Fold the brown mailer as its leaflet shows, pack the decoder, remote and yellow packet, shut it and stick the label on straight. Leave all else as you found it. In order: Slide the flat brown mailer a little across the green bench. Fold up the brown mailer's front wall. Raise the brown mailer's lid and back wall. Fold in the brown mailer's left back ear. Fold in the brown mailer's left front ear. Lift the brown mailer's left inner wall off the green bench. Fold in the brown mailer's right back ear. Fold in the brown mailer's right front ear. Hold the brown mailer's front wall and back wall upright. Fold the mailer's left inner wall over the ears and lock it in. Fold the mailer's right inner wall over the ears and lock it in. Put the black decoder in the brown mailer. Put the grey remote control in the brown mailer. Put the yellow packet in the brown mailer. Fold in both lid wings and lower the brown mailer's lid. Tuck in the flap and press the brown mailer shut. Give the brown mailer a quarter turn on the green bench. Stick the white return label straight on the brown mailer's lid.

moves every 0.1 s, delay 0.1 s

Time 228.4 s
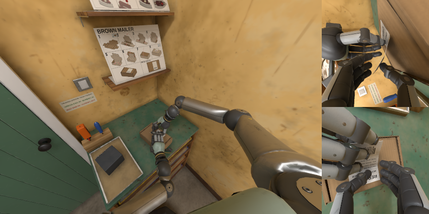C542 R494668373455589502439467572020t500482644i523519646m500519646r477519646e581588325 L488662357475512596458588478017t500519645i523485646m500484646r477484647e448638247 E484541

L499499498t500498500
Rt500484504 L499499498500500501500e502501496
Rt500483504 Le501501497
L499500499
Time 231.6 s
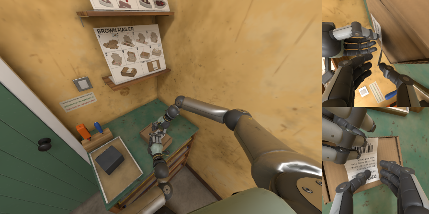C542 R494668373455589503439467572021t500480644i523519646m500519646r477519646e581588325 L484662353474517595451582471016t500518645i523485646m500484646r477484647e446641240 E484541

hold
L499500499
hold
hold
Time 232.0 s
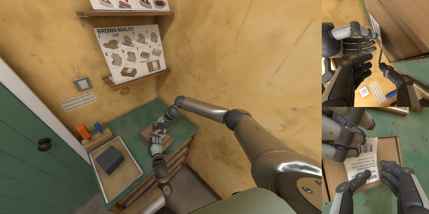C542 R494668373455589503439467572021t500480644i523519646m500519646r477519646e581588325 L484662353474517595451582471016t500518645i523485646m500484646r477484647e446641240 E484541

L496499496
L492497491500501500500
L483491482500503500500
R501507496 L474485474500506500500
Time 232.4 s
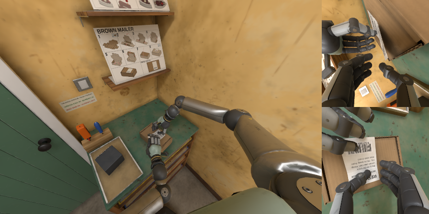C542 R493668373455589503439467572021t500480644i523519646m500519646r477519646e580588325 L479660347477518596450582473016t500518645i523485646m500484646r477484647e439642236 E484541

R501501496 L469482469500508500500
R501496495 L467480466500508500500t500502500i500498500m500498500r500498500
R506496495t500487503 L470480467500507500500t500505500i500494500m500494500r500494500e444489478
R512498495 L474482471501507500500t500509500i500491500m500491501r500491500
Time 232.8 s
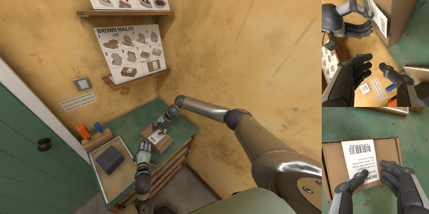C542 R495666372456590502439468572030t500471647i523519646m500519646r477519646e583587325 L467652335487519597448582477019t500519645i523483646m500483646r477482647e416640225 E484541

R515499496t500497500 L484489483501504500500t500511500i500489500m500489500r500489500
R514501497t500499500 Lt500512500i500488500m500489500r500489500
R509508498t500502499 Lt500512500i500488500m500488500r500488500
R504514499t500504499 Lt500512500i500488500m500488500r500488500
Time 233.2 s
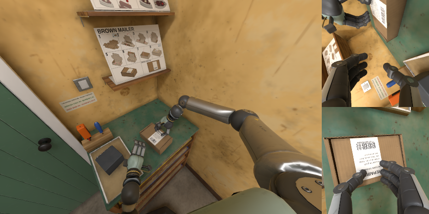C542 R499667371455589502439468572029t500472646i523519646m500519646r477519646e586587324 L463650331491518598447582480047t500533645i523468647m500468647r477468647e407637222 E484541

R501514500t500504499 Lt500513500i500488500m500488500r500488500
R500511501t500503500 Li500491500m500491500r500491500
R499504502t500502501
R498497504t500502501
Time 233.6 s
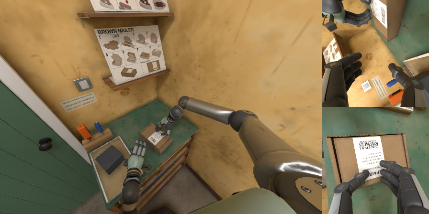C542 R500668371456590501438469572024t500478645i523519646m500519646r477519646e586587324 L463650332490518598447582480067t500543645i523458647m500458647r477458647e408637223 E484541

R492496508
R486496510t500502501 L500498497
R484496511t500501500
R484498511
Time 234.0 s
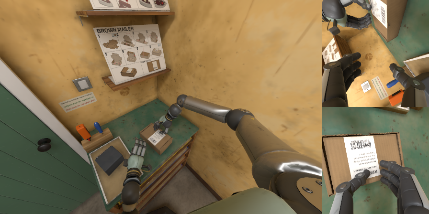C542 R495667375456590502439468572023t500479646i523519646m500519646r477519646e580587325 L463650331490518598447582480069t500544645i523458647m500458647r477457647e408637221 E484541

R490506508
R497512503
R501510499
R501508499
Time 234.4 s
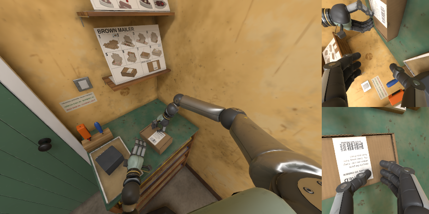C542 R493668378455589502439468572019t500482644i523519646m500519646r477519646e576588327 L463650331490518598447582480069t500544645i523458647m500458647r477457647e408638223 E484541

R500501500
R499495499t500495502
R494494493t500495502
R489495485e500499501
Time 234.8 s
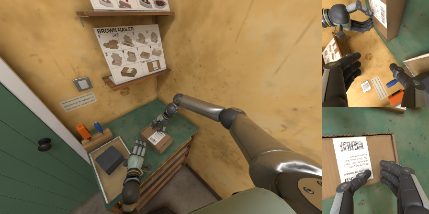C542 R491667375456590502439468572023t500479645i523519646m500519646r477519646e577587326 L463650331490518598447582480069t500544645i523458647m500458647r477457647e408637221 E484541

R486497482t500499500
R486498483t500501499
R491506489
R497513496
